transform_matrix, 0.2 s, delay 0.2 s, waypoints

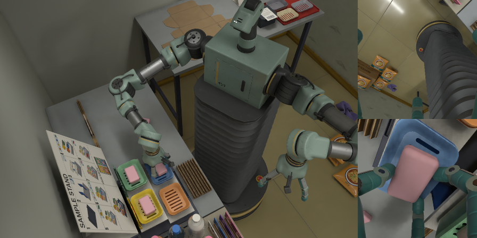R 472 -129 119, -1 0 -100, 90 -44 -1, 53, tips 0 -40 147, 26 15 145, -29 18 146. L 343 361 378, 0 0 -100, 72 -70 -1, 142, tips 0 82 147, 71 -41 147, -71 -41 147. Base. Camera 913 393 1419, -44 -37 -82, -60 80 -4
right matrix: 0.438 0.899 -0.008 0.472 0.899 -0.438 -0.004 -0.129 -0.007 -0.005 -1.000 0.119; gripper: 0.053; thumb: 0.000 -0.040 0.147; index: 0.026 0.015 0.145; middle: -0.029 0.018 0.146
left matrix: 0.696 0.718 -0.005 0.343 0.718 -0.696 0.004 0.361 -0.001 -0.006 -1.000 0.378; gripper: 0.142; thumb: 0.000 0.082 0.147; index: 0.071 -0.041 0.147; middle: -0.071 -0.041 0.147
base: 0.000 0.000 0.000

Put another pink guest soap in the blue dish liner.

right matrix: 0.437 0.899 -0.001 0.473 0.899 -0.437 -0.002 -0.129 -0.002 0.000 -1.000 0.114; gripper: 0.038; thumb: 0.000 -0.025 0.144; index: 0.028 0.009 0.144; middle: -0.023 0.005 0.142
left matrix: 0.694 0.720 -0.003 0.344 0.720 -0.694 -0.002 0.360 -0.004 0.000 -1.000 0.378
